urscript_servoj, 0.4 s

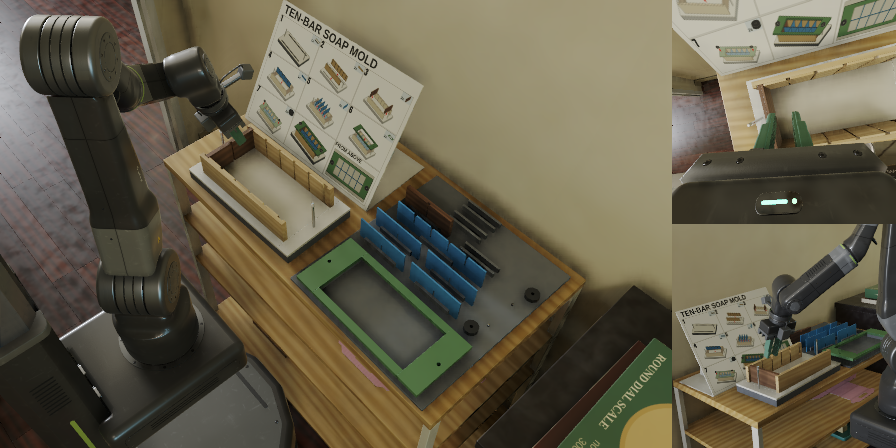R joints -46 15 112 -19 40 -115, 410 207 853, 33 4 -94, -8 -99 -7, 22. Torso joints 291. Base. Camera -101 -710 1824, 41 47 -78, 75 -66 0
servoj([-0.8039, 0.2558, 1.9514, -0.3396, 0.6917, -2.0036])
rq_move(203)
set_torso([0.291])
set_base([0.000, 0.000, 0.0000])

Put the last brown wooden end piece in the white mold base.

servoj([-0.5482, 0.2639, 1.8618, -0.1239, 0.7670, -2.1554])
rq_move(189)
